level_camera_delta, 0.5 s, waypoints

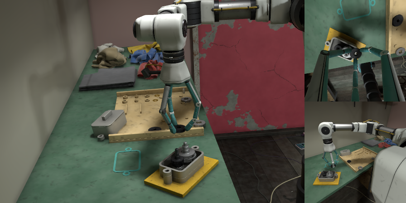R 39 485 1005, 1 100 0, 66 -1 75, 33, tips 0 -21 199, 21 12 199, -21 13 199. Base. Camera 608, -3 37 93, 100 8 0

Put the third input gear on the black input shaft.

R489508422499492501486t500509497i486493495m514493496 B500500500
